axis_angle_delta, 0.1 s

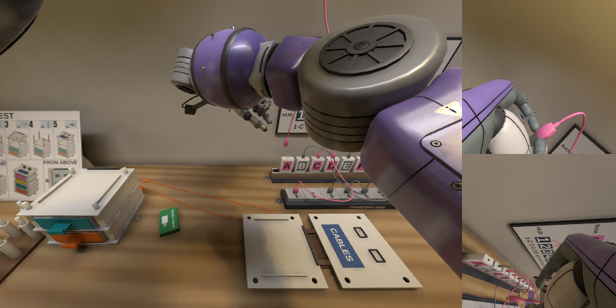R 620 -94 269, -28 -70 -65, 89 -45 11, 14, tips 15 27 124, 15 67 125, 7 44 74, -10 41 66. L 557 -121 531, 67 -61 -42, -67 -74 0, 4, tips 19 -33 106, 19 -59 108, 7 -45 63, -11 -43 56. Base. Head 0 33. Camera 200 0 441, 84 0 -54, 0 -100 0

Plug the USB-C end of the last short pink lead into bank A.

right position: 0.0 0.0 0.0; rotation: -0.57 -0.49 0.66 0.1; gripper: 1.4; thumb: -0.1 0.0 0.0; index: 0.0 0.0 0.0; middle: 0.0 0.0 0.0; ring: 0.0 0.0 0.0
left position: 0.0 0.0 0.0; gripper: 0.0; thumb: 0.1 -0.8 -0.3; index: 0.1 0.8 -0.5; middle: 0.0 0.0 0.0; ring: 0.0 0.0 0.0
